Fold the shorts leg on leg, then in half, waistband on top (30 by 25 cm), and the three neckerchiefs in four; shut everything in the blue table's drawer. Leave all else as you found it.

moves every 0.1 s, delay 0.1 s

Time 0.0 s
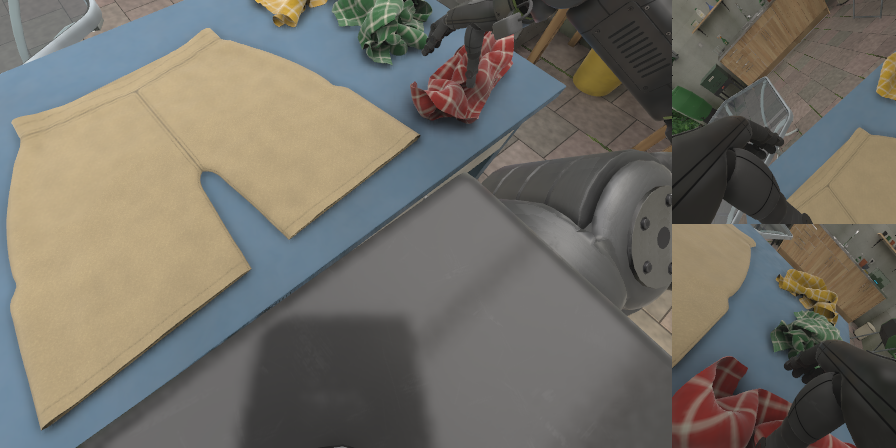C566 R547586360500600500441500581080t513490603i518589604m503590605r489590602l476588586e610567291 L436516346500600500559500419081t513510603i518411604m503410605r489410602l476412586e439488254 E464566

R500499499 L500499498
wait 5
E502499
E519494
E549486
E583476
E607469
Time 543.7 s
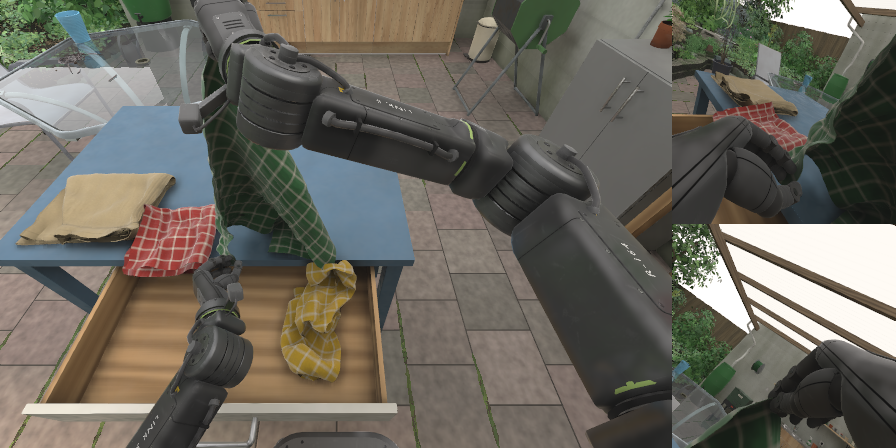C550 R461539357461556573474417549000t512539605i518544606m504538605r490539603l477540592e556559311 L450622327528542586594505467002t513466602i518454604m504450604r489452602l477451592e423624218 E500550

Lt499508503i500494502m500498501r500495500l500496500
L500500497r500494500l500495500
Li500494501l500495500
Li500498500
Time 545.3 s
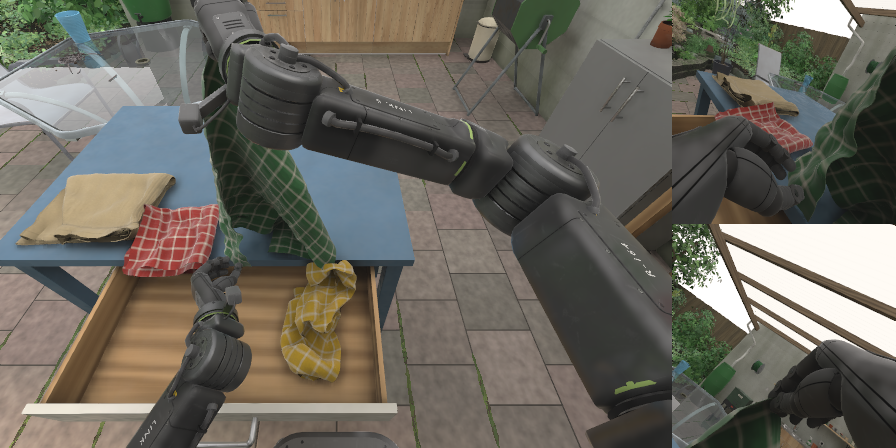C550 R461539357461556573474417549000t512539605i518544606m504538605r490539603l477540592e556559311 L450622326528542586594505467014t513474605i518448605m504447605r489447602l477445592e423623218 E500550

hold
hold
hold
hold
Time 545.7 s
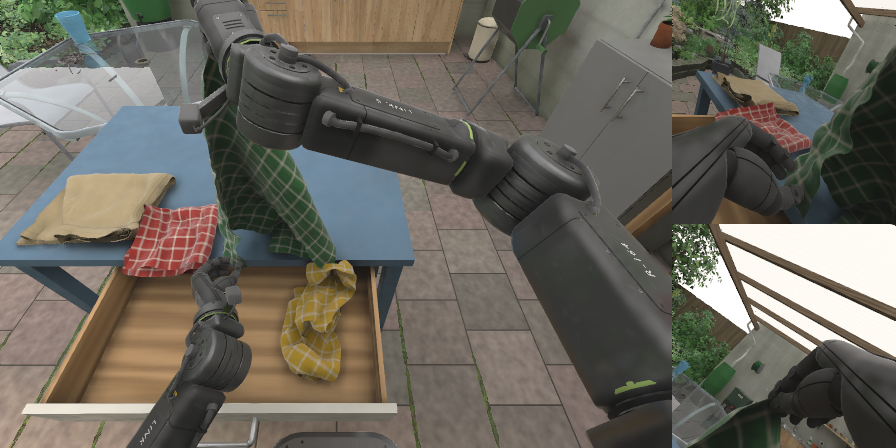C550 R461539357461556573474417549000t512539605i518544606m504538605r490539603l477540592e556559311 L450622326528542586594505467014t513474605i518448605m504447605r489447602l477445592e423623218 E500550

hold
hold
hold
hold
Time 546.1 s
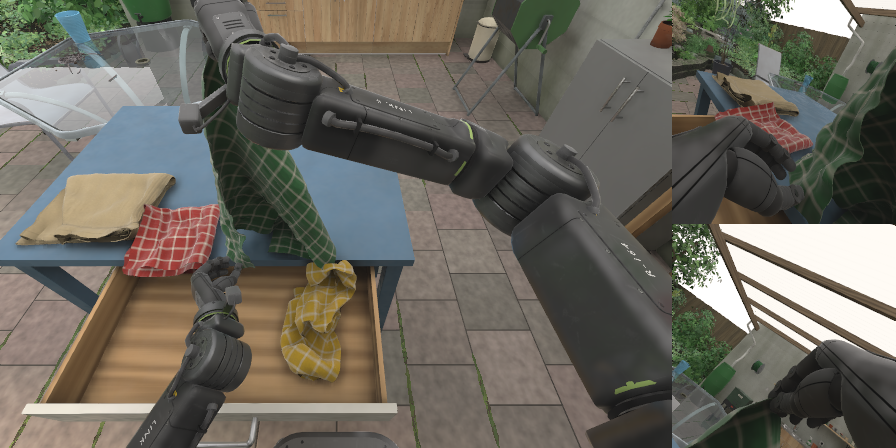C550 R461539357461556573474417549000t512539605i518544606m504538605r490539603l477540592e556559311 L450622326528542586594505467014t513474605i518448605m504447605r489447602l477445592e423623218 E500550

hold
hold
hold
hold
L502499497t500506500i500494500m500494500r500494500l500494500
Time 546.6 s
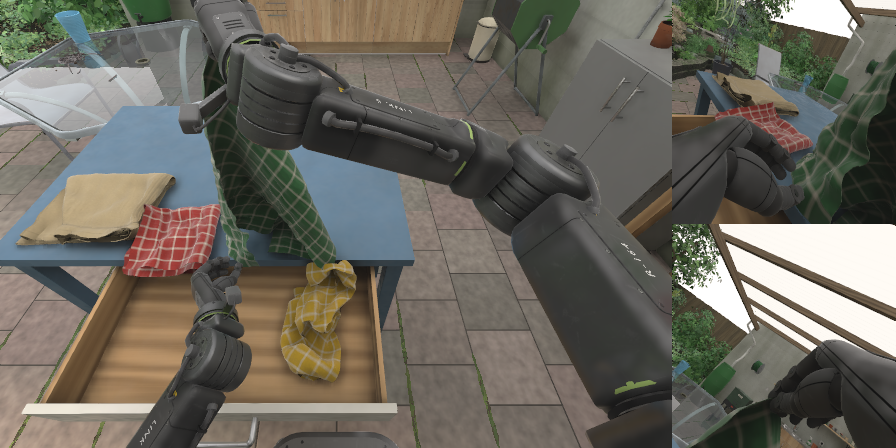C550 R461539357461556573474417549000t512539605i518544606m504538605r490539603l477540592e556559311 L450622326528542586594505467014t513474605i518448605m504447605r489447602l477445592e423623218 E500550

L504499495t500511500i500489500m500489500r500490500l500490500
L506500492t500516500i500484500m500485500r501489500l500487500
L507500491t500517500i500483500m500483500r500484500l500486500
L507500491t500518500i500483500m500483500r500481500l500483497
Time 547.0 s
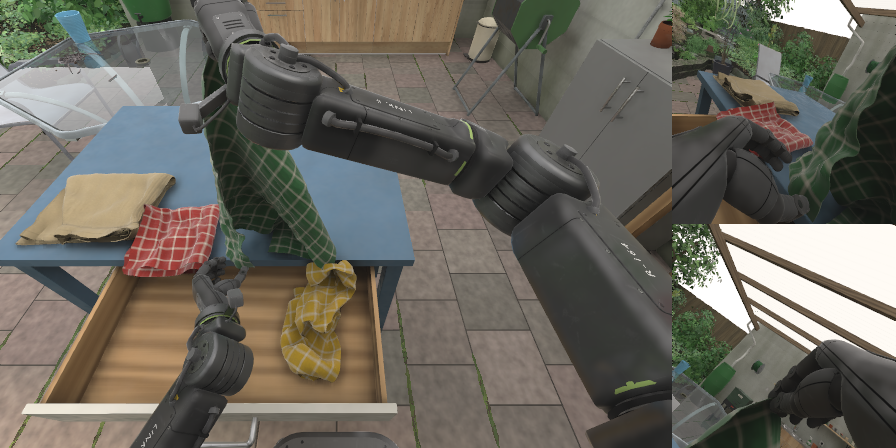C550 R461539357461556573474417549000t512539605i518544606m504538605r490539603l477540592e556559311 L451622324528542586594505467046t512490605i518431606m504431605r490433602l476430592e424623216 E500550

L507500492t500513500i500488500m500487500r500485500l500488496
L507500494500499500500
L506500496500498499500
L506500498500496499500
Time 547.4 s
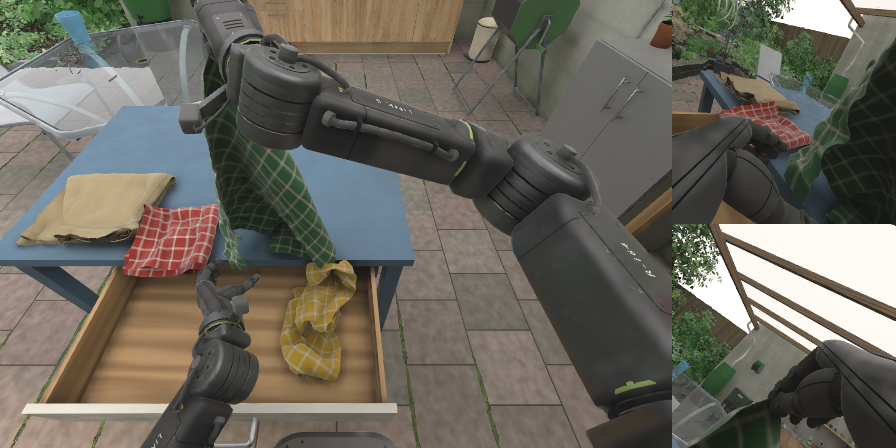C550 R461539357461556573474417549000t512539605i518544606m504538605r490539603l477540592e556559311 L453623322527542586595505468071t512502605i518419606m504419606r490418602l477421590e426624214 E500550

L506500499500495498500
L505499499500494499500
L504499499500493498500
L503500499499493499500
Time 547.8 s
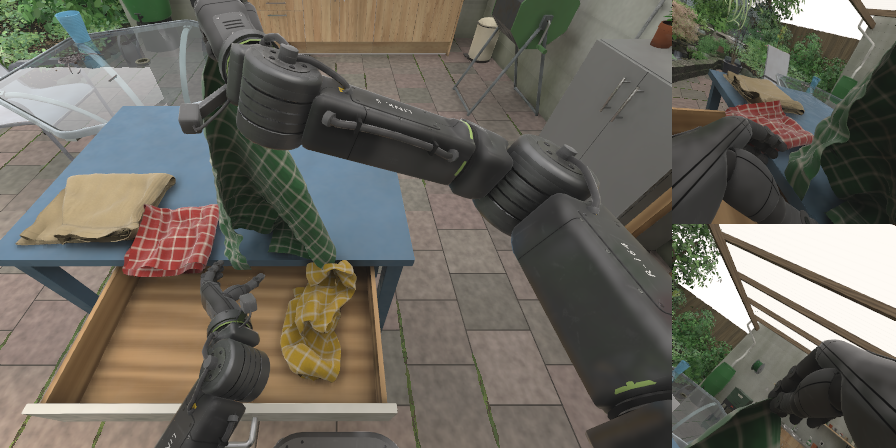C550 R461539357461556573474417549000t512539605i518544606m504538605r490539603l477540592e556559311 L454623322522542588597503474071t512503605i518419606m504418605r490418602l477421590e431625215 E500550

L504500499499494498500
L503500500499495499500
L503499500500495499500
L502499500500495499500
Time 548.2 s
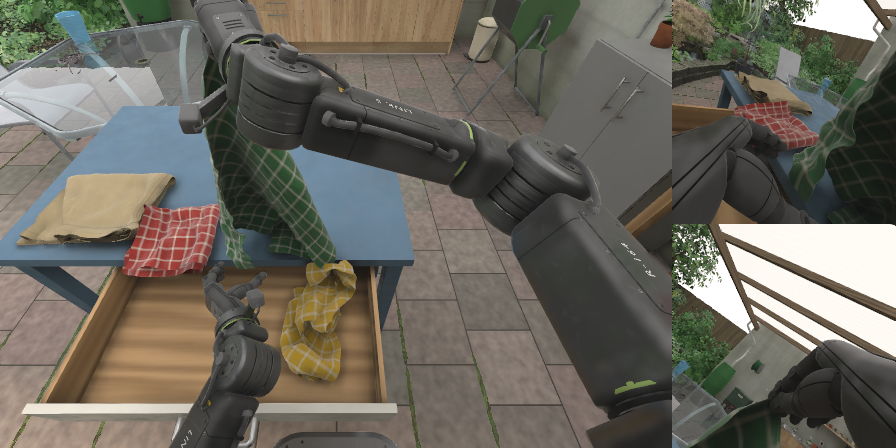C550 R461539357461556573474417549000t512539605i518544606m504538605r490539603l477540592e556559311 L455623323517542589598501480071t512503605i518419606m504418605r490418602l477421590e436626215 E500550

L501499500500496499500
hold
hold
L500500499
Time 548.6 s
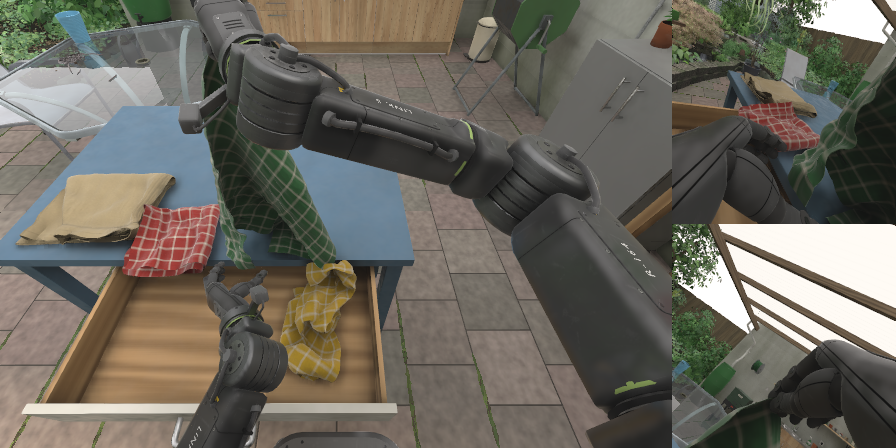C550 R461539357461556573474417549000t512539605i518544606m504538605r490539603l477540592e556559311 L455623323514542589599500484071t512503605i518419606m504418605r490418602l477421590e439627216 E500550

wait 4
L500500499
hold
hold
L500499502e498501506
L500499506
L500499510
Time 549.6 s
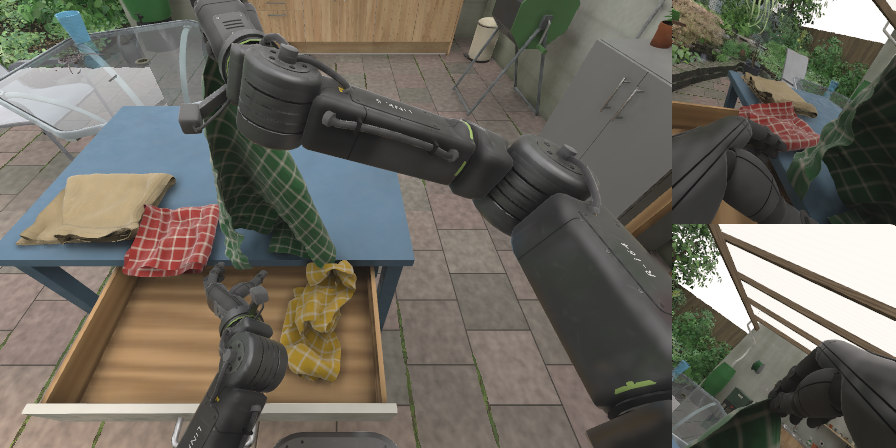C550 R461539357461556573474417549000t512539605i518544606m504538605r490539603l477540592e556559312 L455623323514542589599500484071t512503605i518419606m504418605r490418602l477421590e438627217 E500550

L500500513
L501500515
L501500516
L500499516
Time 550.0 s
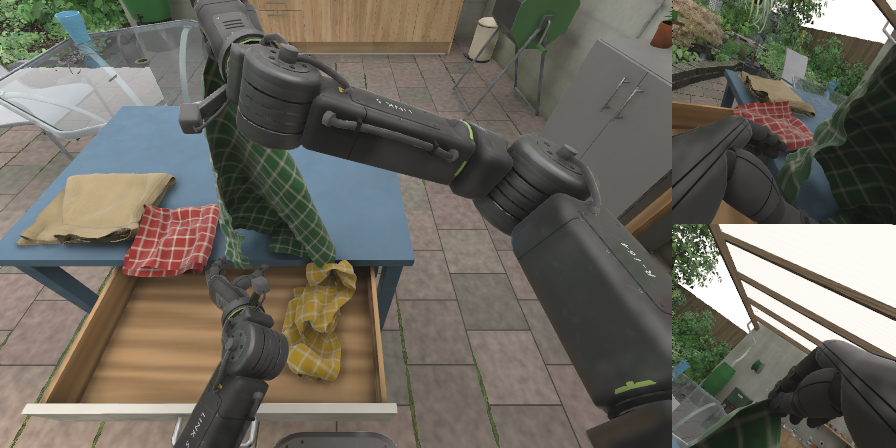C550 R461539357461556573474417549000t512539605i518544606m504538605r490539603l477540592e556559311 L455623328514542589599500484071t512503605i518419606m504418605r490418602l477421590e440628222 E500550

L500499515
L500499513
L500499510
L500500506
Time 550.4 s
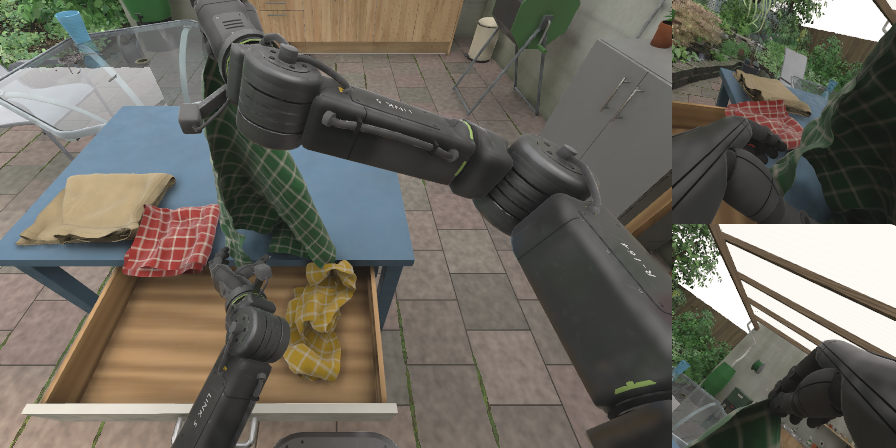C550 R461539357461556573474417549000t512539605i518544606m504538605r490539603l477540592e556559311 L455623333514542589599500484071t512503605i518419606m504418605r490418602l477421590e441629226 E500550

hold
L501499500
hold
hold
hold
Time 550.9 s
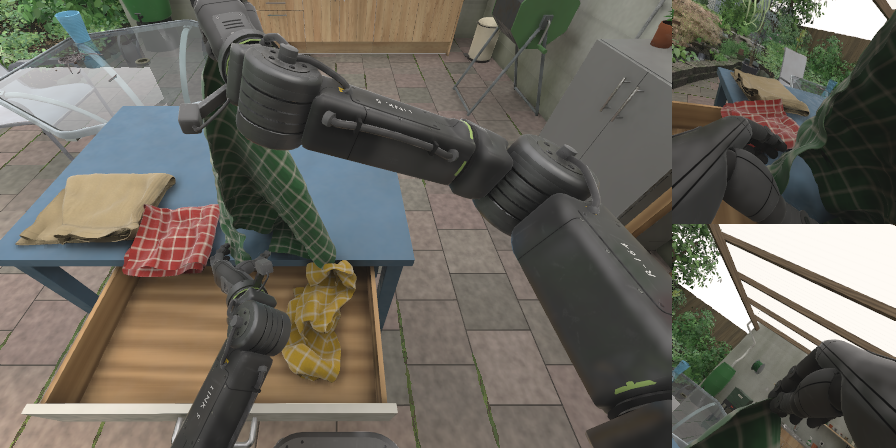C550 R461539357461556573474417549000t512539605i518544606m504538605r490539603l477540592e556559311 L455623334514542589599500484071t512503605i518419606m504418605r490418602l477421590e441629227 E500550

L499499499t500499500i500501500m500502500r500502500l500504502
Lt500493500i500507500m500508500r500508500l500509502
L498500499t500489500i500510500m500511500r500511500l500512501
L498500499t500490500i500510500m500512500r500511500l500512500
L497500498t500491500i500510500m500512500r500512500l500510500e495500501
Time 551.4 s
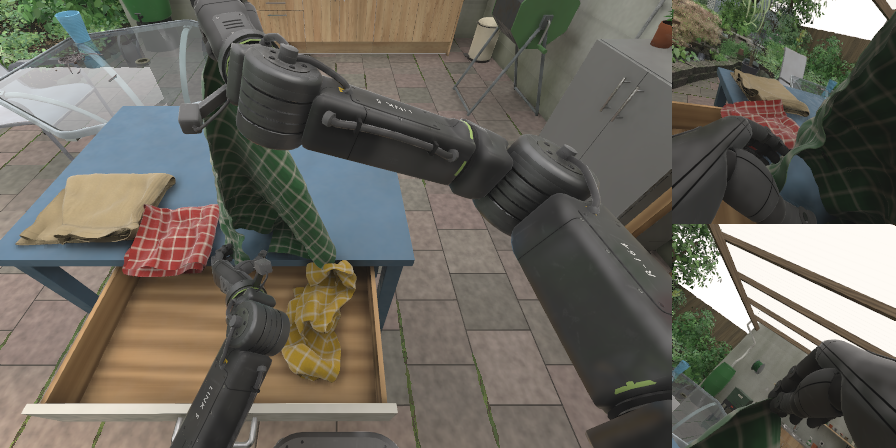C550 R461539357461556573474417549000t512539605i518544606m504538605r490539603l477540592e556559311 L455623334514542589599500484051t513493605i518429606m504429606r490429602l477434592e441629227 E500550

L497499498t500491500i500510500m500512500r500512500l500510500e495500501
L497499498t500491500i500511500m500513500r500512500l500504500e496500501
Lt500490500i500509500m500506500r500506500l500504500e497499500
L498499498t500490499i500507499m500505499r500505500
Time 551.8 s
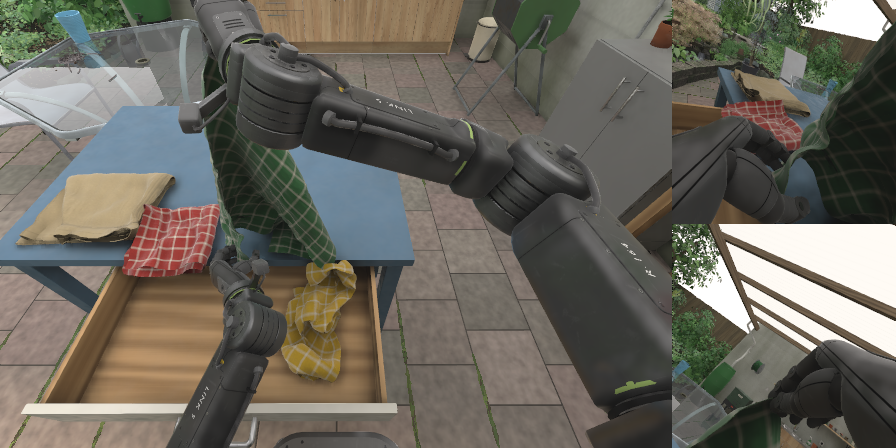C550 R461539357461556573474417549000t512539605i518544606m504538605r490539603l477540592e556559311 L454623334515542589599500484027t512482605i518442606m504444606r490443602l477442592e439629227 E500550

L498499498t500495499i500505499
L498499498t500498499r500505500l500503500
L498500498t501494498i500504499m500502499r500506500l500505500
L498500498t501488497i500507498m500503499
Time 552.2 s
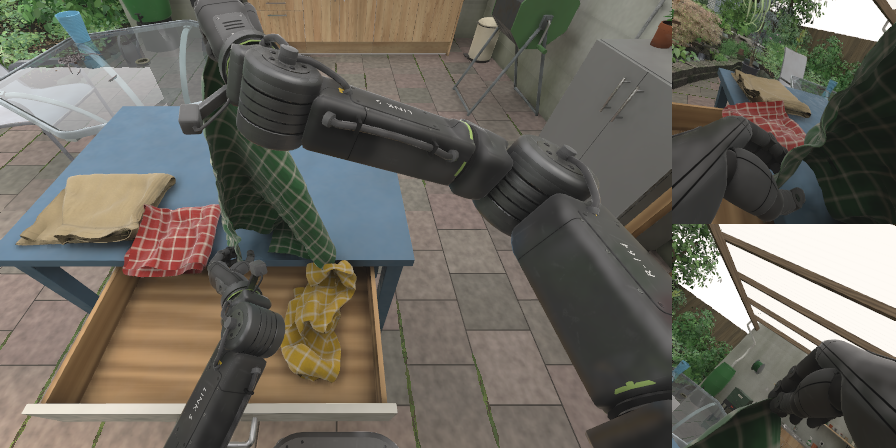C550 R461539357461556573474417549000t512539605i518544606m504538605r490539603l477540592e556559311 L453623334514542589599500484016t513476604i518447605m504446605r490448603l477447592e439629226 E500550

L498500497t501488497m500503499
L498499497i499505499m500503500r500502500l500502500
L498499497t500496499m500503500r500502500l500502500
L498499497t500500501r500502500l500503500
